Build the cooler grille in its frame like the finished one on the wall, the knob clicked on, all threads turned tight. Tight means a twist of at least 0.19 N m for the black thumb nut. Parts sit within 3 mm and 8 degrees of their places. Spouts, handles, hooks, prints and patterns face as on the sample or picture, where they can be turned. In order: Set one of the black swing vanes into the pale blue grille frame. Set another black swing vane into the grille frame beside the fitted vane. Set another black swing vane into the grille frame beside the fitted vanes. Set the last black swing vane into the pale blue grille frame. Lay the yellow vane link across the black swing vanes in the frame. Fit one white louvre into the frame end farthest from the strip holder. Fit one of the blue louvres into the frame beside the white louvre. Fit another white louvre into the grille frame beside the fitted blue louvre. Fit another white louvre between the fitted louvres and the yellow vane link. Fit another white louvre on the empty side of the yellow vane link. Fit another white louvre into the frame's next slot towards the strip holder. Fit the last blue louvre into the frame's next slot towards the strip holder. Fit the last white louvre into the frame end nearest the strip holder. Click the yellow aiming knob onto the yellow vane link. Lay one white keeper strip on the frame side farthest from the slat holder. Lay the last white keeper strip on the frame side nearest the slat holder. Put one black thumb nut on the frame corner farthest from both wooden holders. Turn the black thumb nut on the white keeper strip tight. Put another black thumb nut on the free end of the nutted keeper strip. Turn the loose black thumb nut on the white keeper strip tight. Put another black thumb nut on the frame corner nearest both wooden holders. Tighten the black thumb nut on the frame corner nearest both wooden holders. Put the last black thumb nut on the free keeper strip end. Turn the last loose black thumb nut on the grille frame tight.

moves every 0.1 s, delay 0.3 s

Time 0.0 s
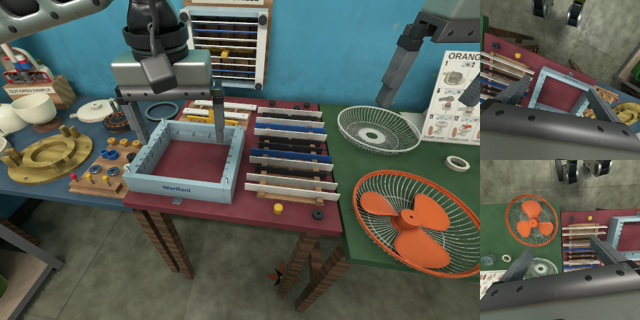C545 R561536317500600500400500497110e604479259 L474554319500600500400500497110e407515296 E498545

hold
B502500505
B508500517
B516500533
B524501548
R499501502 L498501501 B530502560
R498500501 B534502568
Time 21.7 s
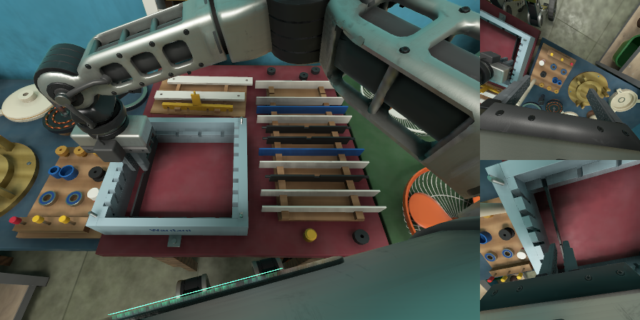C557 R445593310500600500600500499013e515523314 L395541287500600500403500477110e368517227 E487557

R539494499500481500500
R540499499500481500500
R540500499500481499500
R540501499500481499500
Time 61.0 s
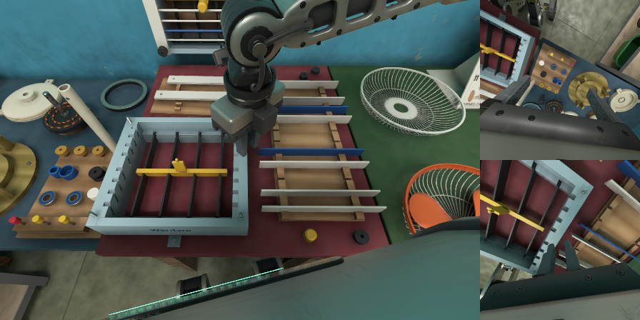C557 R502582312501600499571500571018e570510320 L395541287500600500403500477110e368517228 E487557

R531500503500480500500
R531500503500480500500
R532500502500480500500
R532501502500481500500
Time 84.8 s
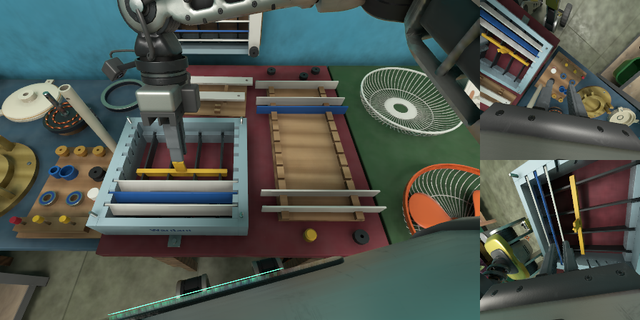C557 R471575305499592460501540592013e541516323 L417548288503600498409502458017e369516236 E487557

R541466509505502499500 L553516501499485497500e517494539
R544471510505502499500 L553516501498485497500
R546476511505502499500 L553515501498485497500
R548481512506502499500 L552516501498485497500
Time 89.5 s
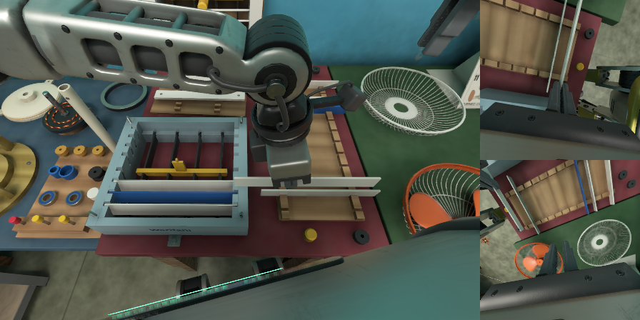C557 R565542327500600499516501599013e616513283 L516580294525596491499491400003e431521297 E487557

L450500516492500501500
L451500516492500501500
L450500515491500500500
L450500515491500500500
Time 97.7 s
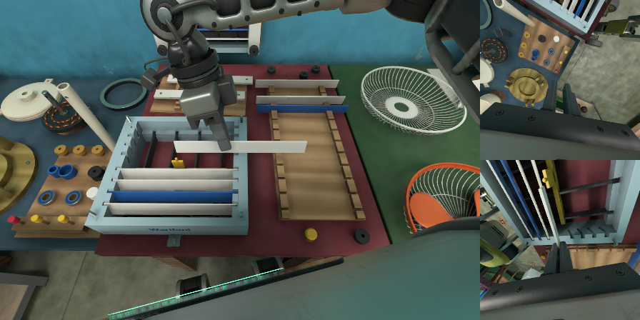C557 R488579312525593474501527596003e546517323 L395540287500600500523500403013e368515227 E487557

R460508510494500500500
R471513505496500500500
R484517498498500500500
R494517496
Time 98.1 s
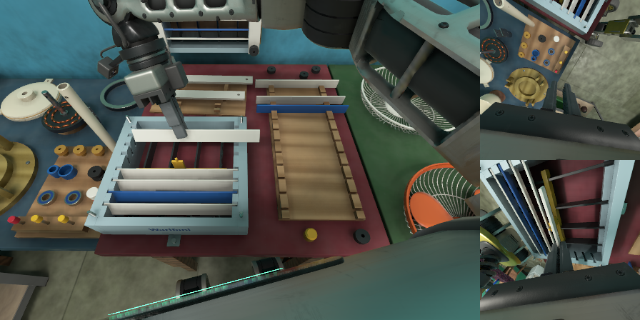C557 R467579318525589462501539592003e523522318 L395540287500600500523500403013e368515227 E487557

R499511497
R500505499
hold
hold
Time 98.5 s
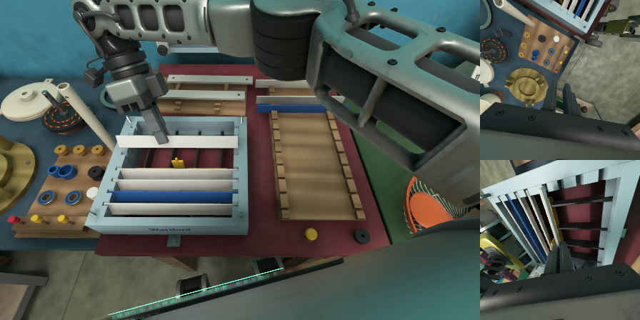C557 R459585318524588458501543590003e511528312 L395540287500600500523500403013e368515227 E487557

hold
R501503498
R501507496
R501511495
R500512494
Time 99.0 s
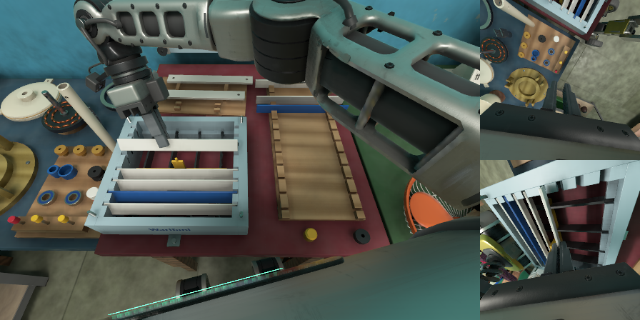C557 R459586318524588459501542591003e511528312 L395540287500600500523500403013e368516227 E487557

R500512494
R500510495
R500508497
R500506498
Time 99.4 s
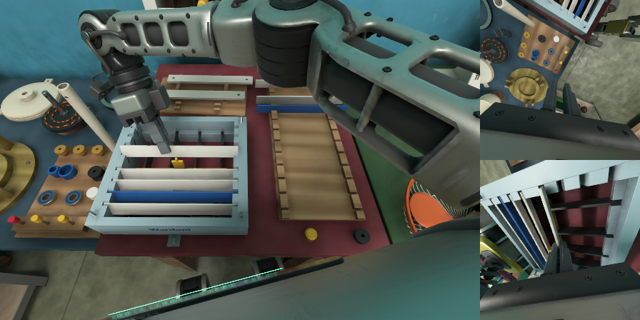C557 R459590316524588459501543591003e512530313 L395540287500600500523500403013e368516227 E487557

hold
hold
R500500500500500500510
hold
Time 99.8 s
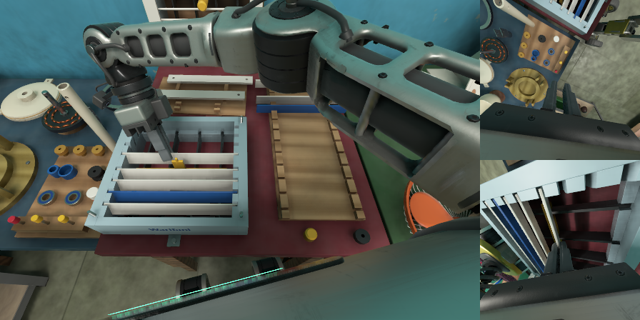C557 R459594314524588459501543590003e513532313 L395540287500600500523500403013e368516227 E487557

hold
hold
R500499500
R500493503
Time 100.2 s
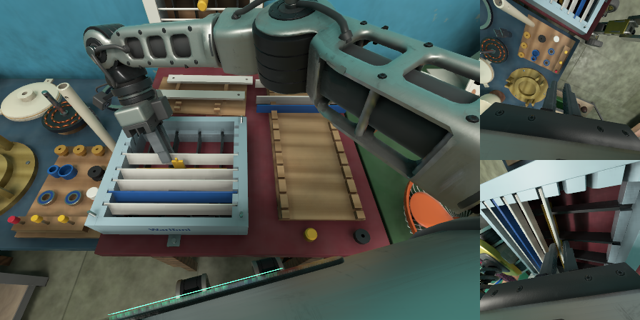C557 R459594314524588459501543590013e512532313 L395540287500600500523500403013e368516227 E487557

R502485508
R508476516501500501500
R516472523503500502500e519477511
R530478528505500503500
R542488531506501503505
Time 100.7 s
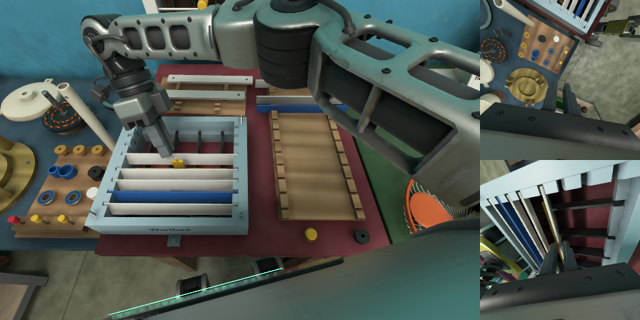C557 R460590316524588459501542591013e513531313 L395540287500600500523500403013e368515227 E487557

R548497531507501504500
R549499530508501504500
R549500529508501504500
R549500530507501504500
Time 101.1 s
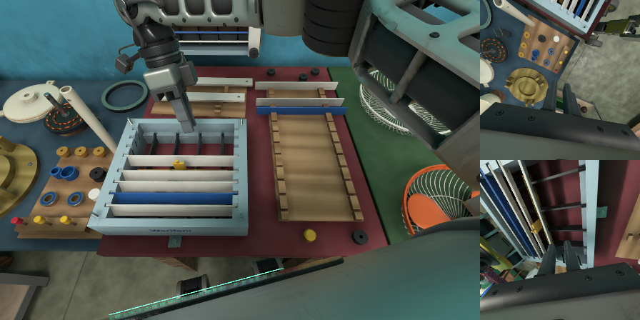C557 R474584328520592466500535594018e526524320 L395542287500600500523500403013e368516227 E487557

R549500530507501504500
R549500530508501504500
R549500529508501504500
R549500529507501504500
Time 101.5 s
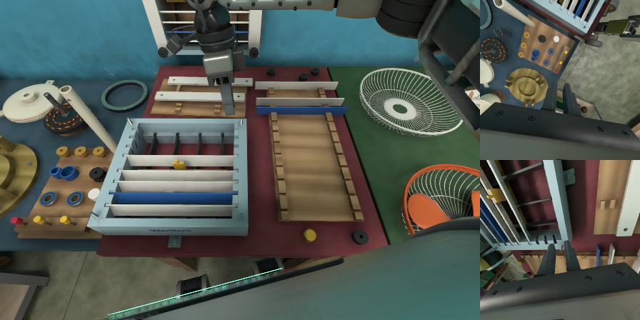C557 R495584341513596476499524597018e549521324 L395542287500600500523500403013e368516227 E487557

R549500530507501504500
R548501530508501504500
R548504530508501504500
R546509528507501503500
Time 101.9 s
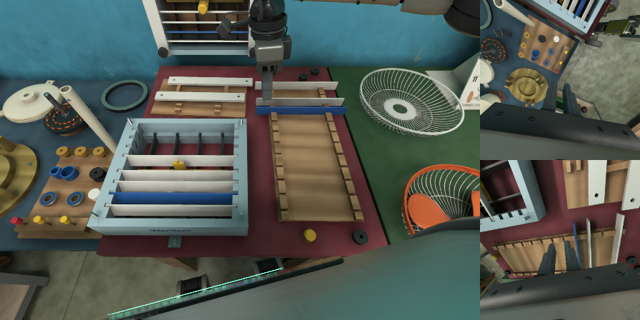C557 R515584353507599487499513599018e569520321 L395542287500600500523500403013e368516227 E487557

R536517521505500502500
R523522514504500502500
R511520507e504505498 Le500500499
R503515502
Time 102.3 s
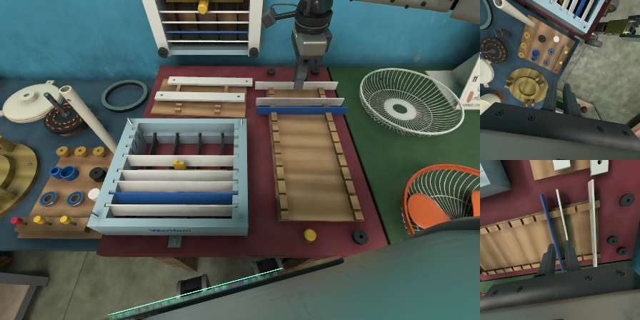C557 R535586365501600497501503600018e583521316 L395542287500600500523500403013e368516227 E487557

R499507500
hold
hold
hold
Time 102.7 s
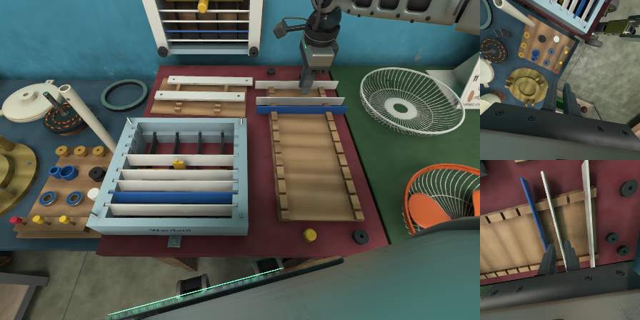C557 R539593368500600500500500600018e586523315 L395542287500600500523500403013e368515227 E487557

R499505500
R499511499
R500518499
R500520499
R500517500
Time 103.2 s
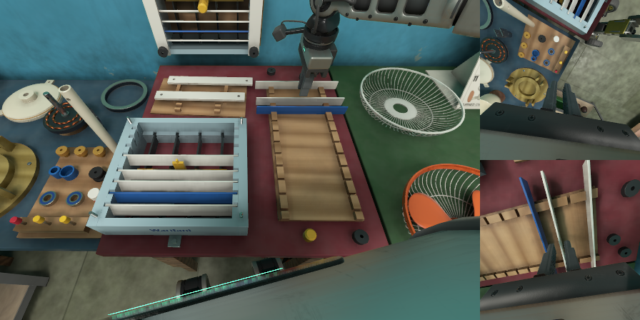C557 R539595368500600500500500600018e586524315 L395542287500600500523500403013e368515227 E487557

R500510500500500500482
R500504500
R500501500
hold
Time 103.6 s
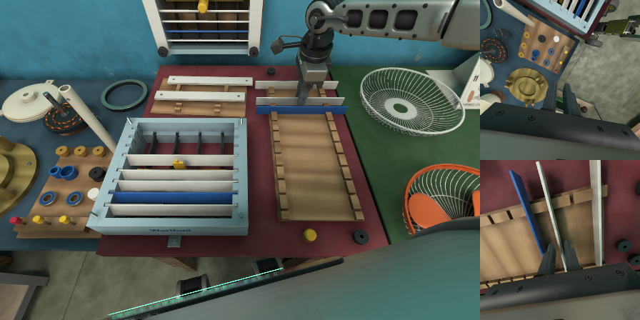C557 R539602367500600500500500600018e585527315 L395542287500600500523500403013e368515227 E487557

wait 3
R500493500
R500484500
R498468499
R493458496499500500500
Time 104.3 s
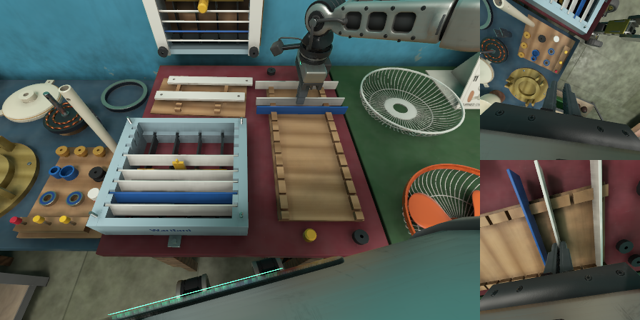C557 R539603367500600500500500600003e585528315 L395542287500600500523500403013e368515227 E487557

R480457490497500500500
R467465482494500500500
R457477477492500500500
R452489474492500500500e471494512
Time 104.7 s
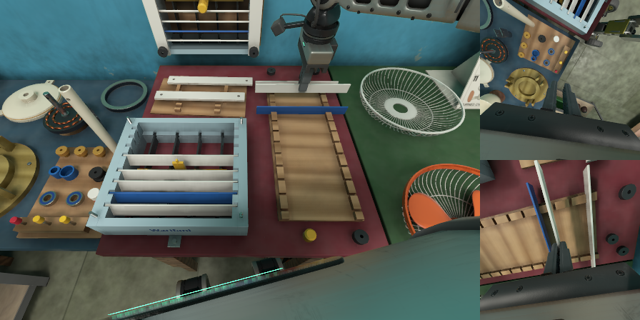C557 R537589366500600499500501600003e586523315 L395542287500600500523500403013e368515227 E487557

R450496472491500500500e467496512
R450499471491500500500
R449500472491500500500
R449501472491500500500
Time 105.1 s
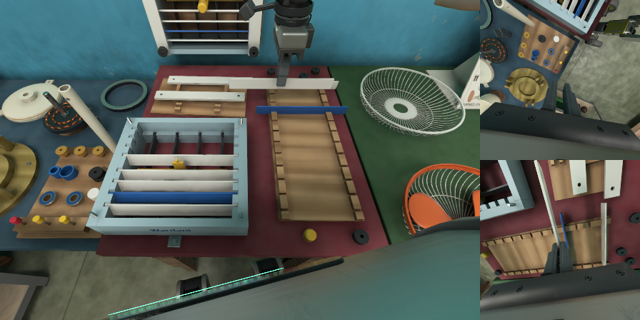C557 R519580356500599488500512599003e577518319 L395541287500600500523500403013e368515227 E487557

R449500472491500500500
R449500472492500501500
R449500472492500501500
R450501472492500500500
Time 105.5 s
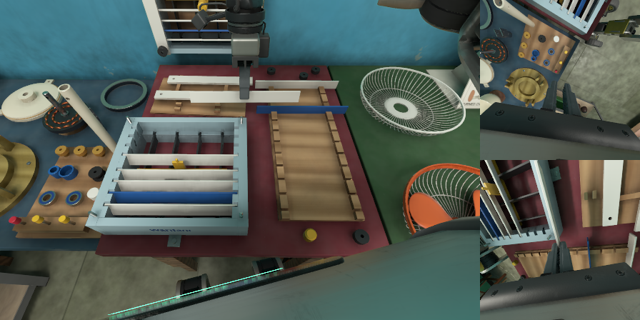C557 R497580344501597475500525597003e562519323 L395541287500600500523500403013e368515227 E487557

R453504472492501500500
R458508473493500501500
R472514478495500501500
R487518485
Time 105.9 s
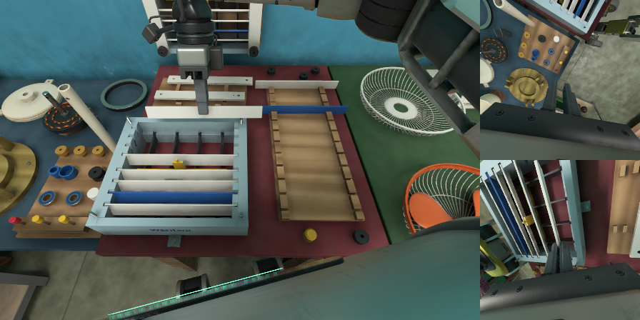C557 R476580332500593463500537593003e543522323 L395541287500600500523500403013e368515227 E487557

R497514492
R500508496
R500503499500500500500
hold
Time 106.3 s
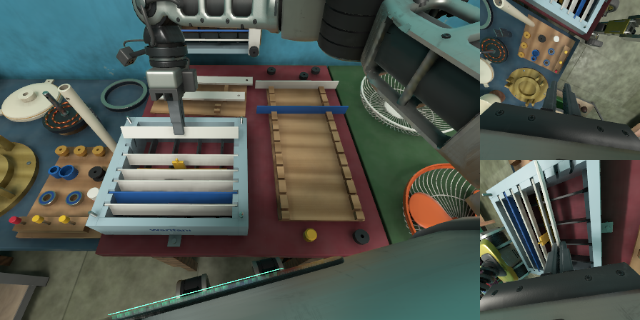C557 R466586324500591458500542591003e533527321 L395541287500600500523500403013e368515227 E487557

hold
R500503499
R500507497
R500511495
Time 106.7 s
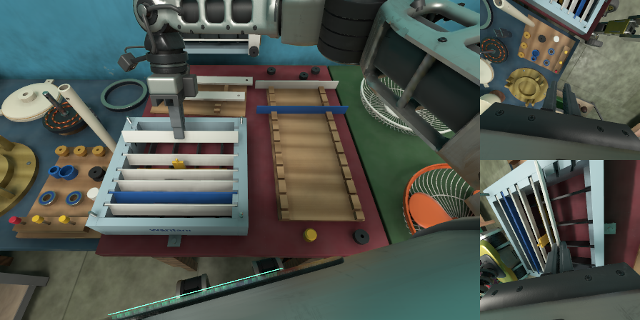C557 R465587323500591458500542591003e533528321 L395541287500600500523500403013e368515227 E487557

R500512494
R500511495
R500510496
R500508496
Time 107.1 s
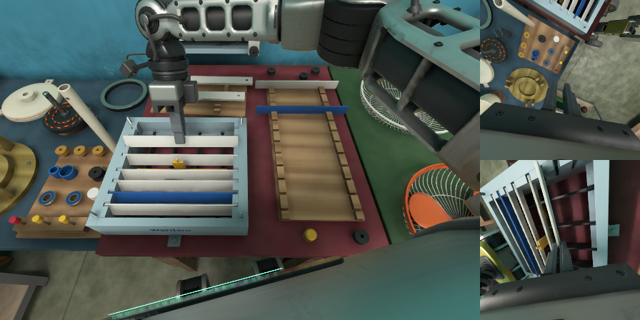C557 R465591322500591458500542591003e533530321 L395541287500600500523500403013e368515227 E487557

R500506497
R500503499
hold
hold
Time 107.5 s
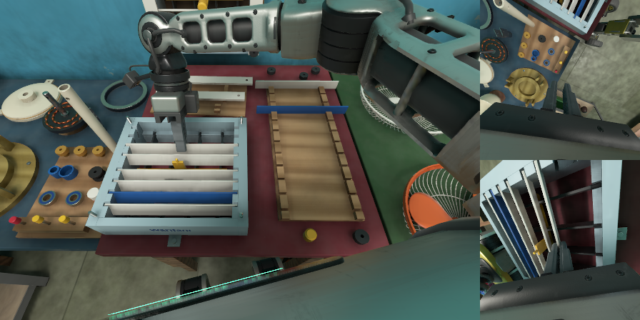C557 R465594320500591458500542591003e533532321 L395541287500600500523500403013e368515227 E487557

R500500500500500500510
hold
hold
hold
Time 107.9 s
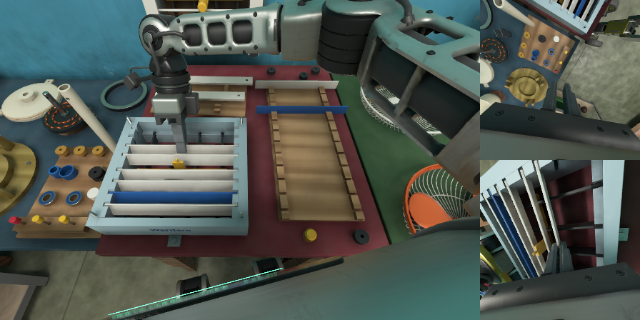C557 R465595320500591458500542591004e533532321 L395541287500600500523500403013e368515227 E487557

R500499501
R500493503
R501485507
R507476514502500500500
R517471521503500500500e515477504
R531476525505500500500e528479506
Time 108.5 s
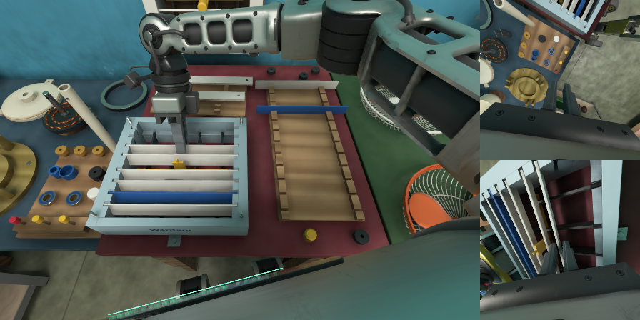C557 R465594320500591458500542591013e533532321 L395541287500600500523500403013e368515227 E487557

R544487526507500500505e539485506
R551497525508500499500
R553498524509500500500
R553500523509500500500
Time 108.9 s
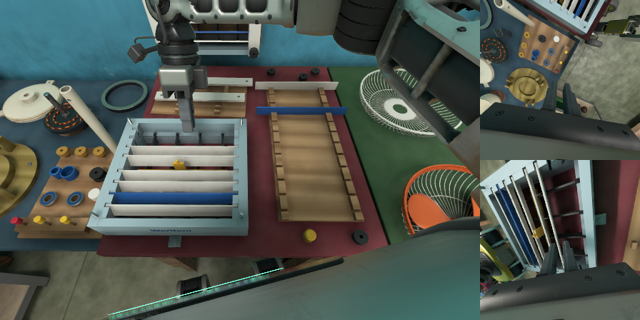C557 R472584328499592462500538592013e539525323 L395542287500600500523500403013e368516227 E487557

R552500524509500500500
R552500524509500499500
R552500524509500499500
R552500524508500500500
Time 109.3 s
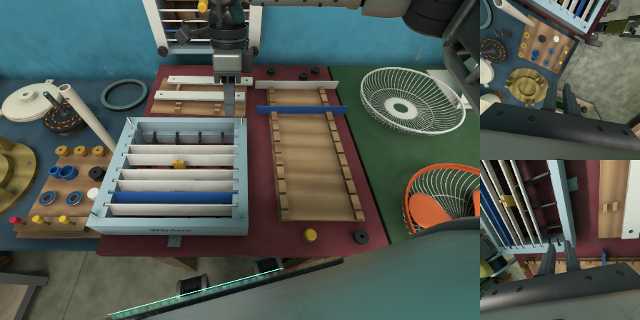C557 R494582339499597474501526597018e560521323 L395541287500600500523500403013e368515227 E487557

R552501524508500500500
R552505523509500499500e534498484
R549510522509500499500e530499484
R538516517506500500500
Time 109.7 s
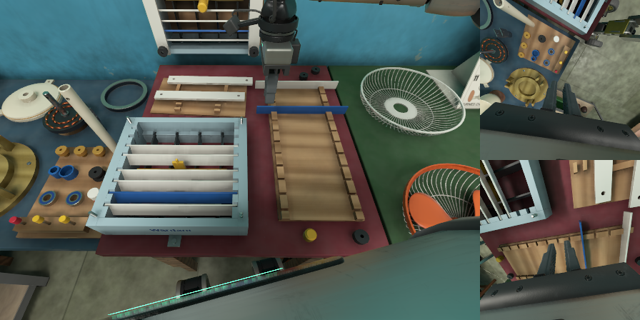C557 R517582349499599487501513599018e578519318 L395541287500600500523500403013e368515227 E487557

R524521511504500500500
R511520505
R504515502
R500508500
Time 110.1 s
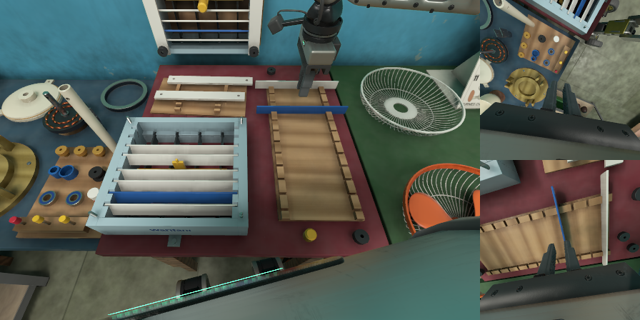C557 R536586358500600498501502600018e590520312 L395541287500600500523500403013e368515227 E487557

hold
hold
hold
R500505500
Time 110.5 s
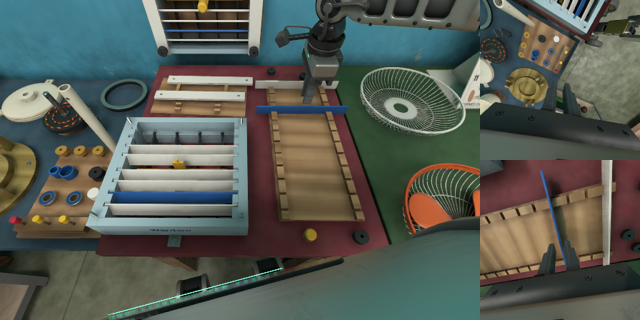C557 R540593359500600500501500600018e592522311 L395541287500600500523500403013e368515227 E487557

R500511500
R500518499
R499520499
R499517500
R500510500500500500482
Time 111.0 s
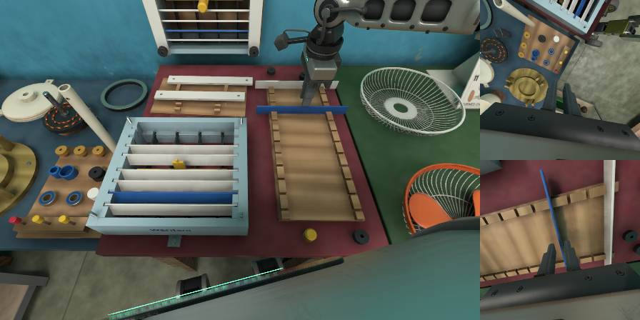C557 R539595359500600500501500600018e591523312 L395541287500600500523500403013e368515227 E487557

R500505500
hold
hold
hold
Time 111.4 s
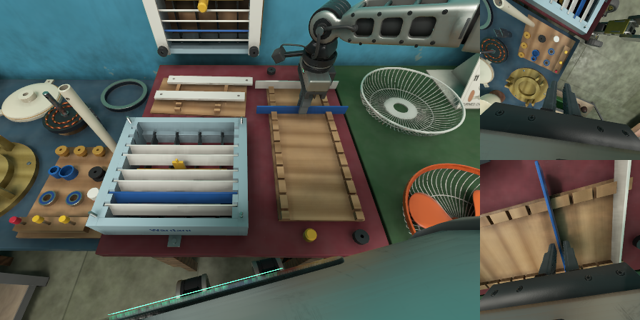C557 R539602359500600500501500600003e590526312 L395541287500600500523500403013e368515227 E487557

R500495500
R500486500
R498471500
R494460498
R483458494497500500500
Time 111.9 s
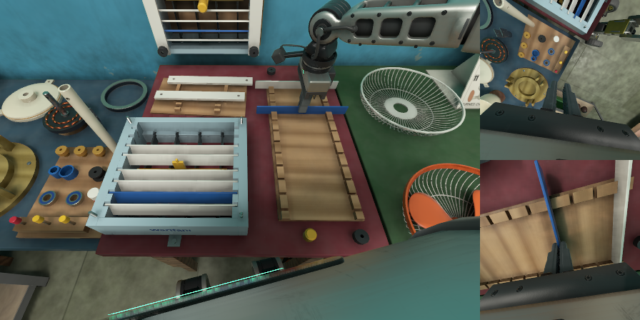C557 R539601359500600500501500600003e590526312 L395541287500600500523500403013e368515227 E487557

R470463489494500500500
R458475485492500499500e471487515
R451486483492500500500
R449495482491500500500
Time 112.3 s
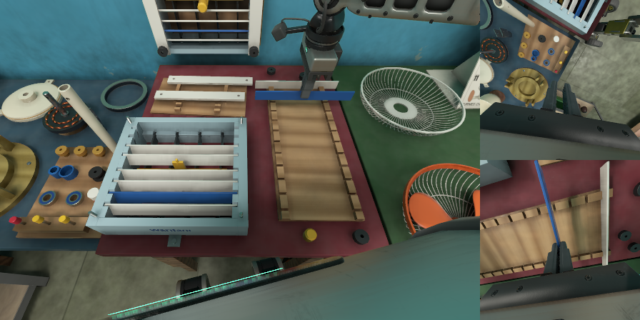C557 R536587358500600499501501600003e590521312 L395541287500600500523500403013e368515227 E487557

R448500482491500500500
R448501482491500500500
R448500482491500501500
R448500482491500501500
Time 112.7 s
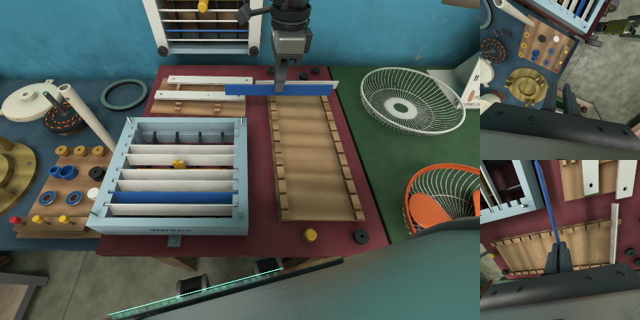C557 R517579351500599487501513599003e576517319 L395541287500600500523500403013e368515227 E487557

R448500482492500500500
R448500482492500500500
R449501482491500500500
R452505481492500501500
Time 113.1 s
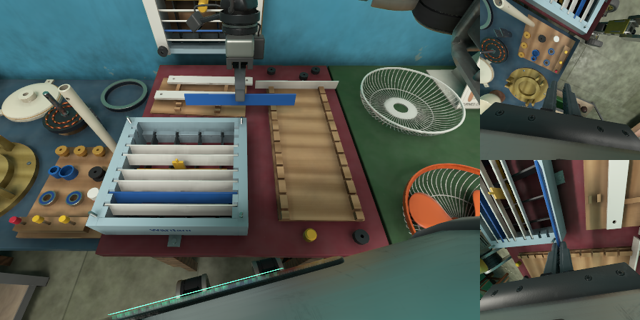C557 R494580343500596473501527596003e557520323 L395541287500600500523500403013e368515227 E487557

R458510481493500501500
R474515484
R489517488498500500500
R498513493
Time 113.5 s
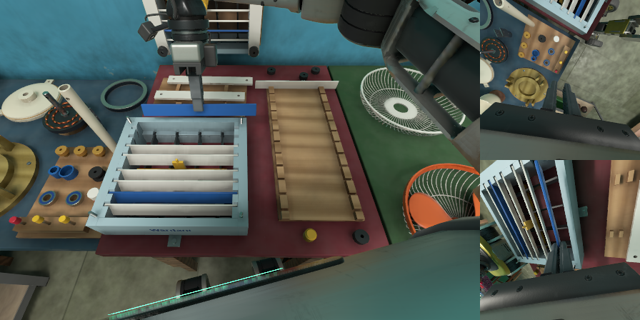C557 R473580335500592461500539592003e536524322 L395541287500600500523500403013e368515227 E487557

R500508497
hold
hold
hold
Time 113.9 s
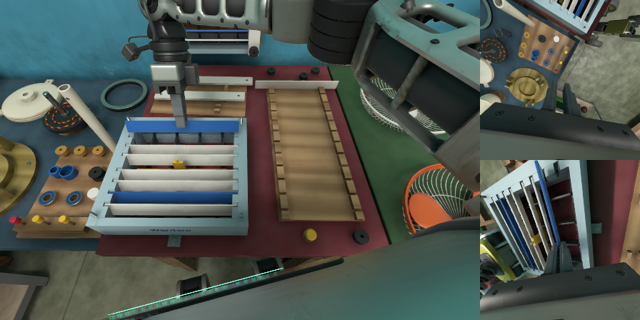C557 R466586330500590457500543590003e529528320 L395541287500600500523500403013e368515227 E487557

R499502499501500500500
R498506497501501501500
R499510495
R500512495
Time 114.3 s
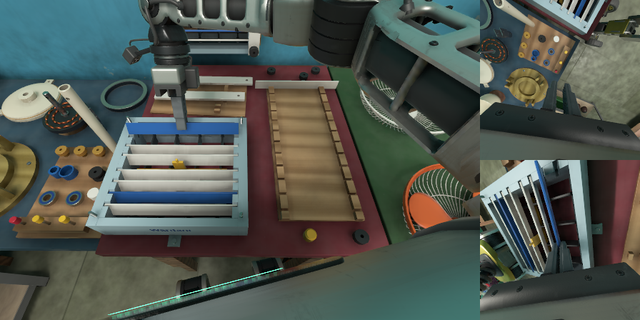C557 R466587330500591458500542591003e530529321 L395541287500600500523500403013e368515227 E487557

R500512495
R500510496
R500508497e499500500
R500506497
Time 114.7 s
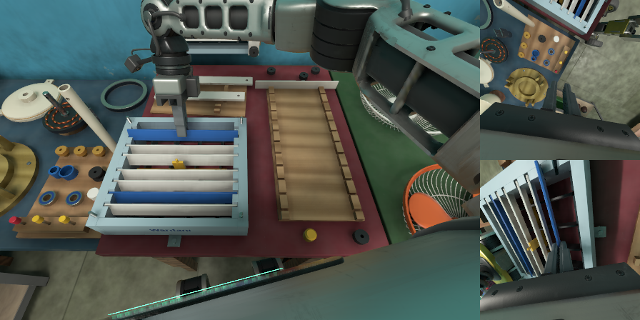C557 R465592328499591458501542591003e531531321 L395541287500600500523500403013e368515227 E487557

hold
hold
hold
R500501500500500500510
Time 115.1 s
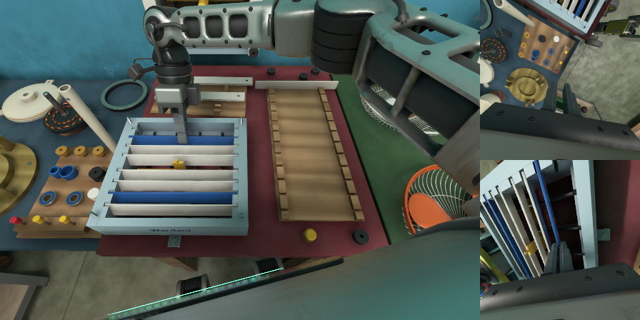C557 R465595326499591458501542591003e531532321 L395541287500600500523500403013e368515227 E487557

hold
hold
hold
R500498501
R500493503
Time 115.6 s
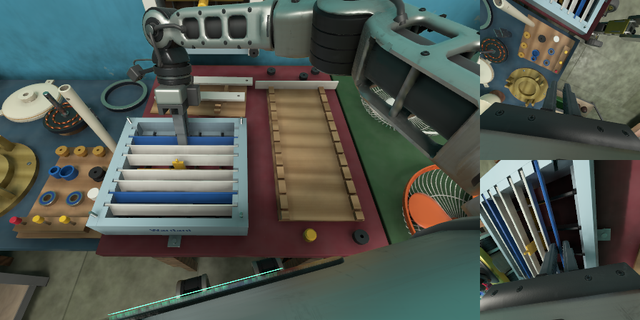C557 R465595326500591458501542591013e530532321 L395541287500600500523500403013e368515227 E487557

R501486507
R506477515501500500500
R513471524503500500500
R526477530505500500500
R538487533506500500505
